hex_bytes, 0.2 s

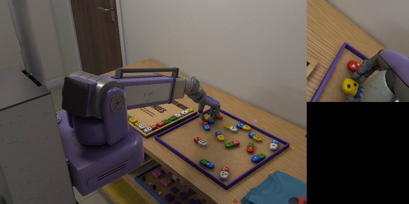R 199 855 1348, 0 100 0, 87 0 49, 35, tips 15 23 122, 23 72 123, 7 73 123, -9 31 78, -18 32 71. Base. Camera 883, -3 49 87, 100 6 0

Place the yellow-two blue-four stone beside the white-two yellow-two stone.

7FE80581F8037FC7D59E6800800800800800800800800800800800800800800800800800800
